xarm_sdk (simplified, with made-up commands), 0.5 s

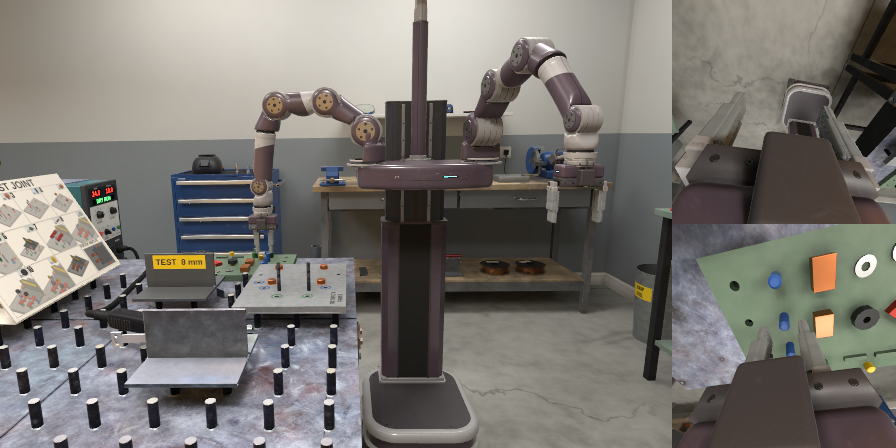R 33 -547 86, 1 0 -100, 1 -100 0, 36. L 509 283 279, 0 0 -100, 0 -100 0, 94. Base. Camera 1580 -249 481, -98 -3 -19, -3 100 -2
right.set_servo_cartesian([33.0, -547.2, 85.5, 179.9, -0.5, 0.4])
right.set_gripper_position(324)
left.set_servo_cartesian([508.9, 282.8, 279.4, 180.0, 0.1, 0.0])
left.set_gripper_position(850)
base.move(0.0, 0.0, 0.0)

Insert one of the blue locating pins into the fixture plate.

right.set_servo_cartesian([30.5, -547.6, 78.7, 179.3, 0.4, -0.1])
left.set_servo_cartesian([509.2, 282.9, 279.2, 179.9, 0.1, 0.0])
